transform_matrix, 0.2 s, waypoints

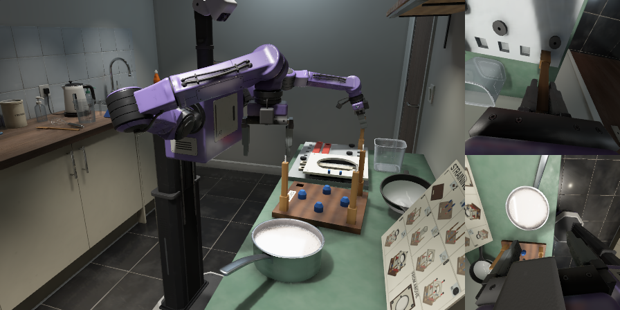R 410 -345 303, 0 0 -100, -96 -29 0, 94. L 563 669 144, 34 3 -94, -9 100 0, 22. Base. Camera 684 -1131 578, -40 86 -32, 91 42 -2
right matrix: 0.287 -0.958 -0.001 0.410 -0.958 -0.287 -0.002 -0.345 0.002 0.001 -1.000 0.303; gripper: 0.094
left matrix: -0.935 -0.086 0.343 0.563 -0.080 0.996 0.031 0.669 -0.344 0.001 -0.939 0.144; gripper: 0.022
base: 0.000 0.000 0.000

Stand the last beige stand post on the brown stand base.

left matrix: -0.935 -0.086 0.343 0.563 -0.080 0.996 0.030 0.669 -0.345 0.001 -0.939 0.143; gripper: 0.000
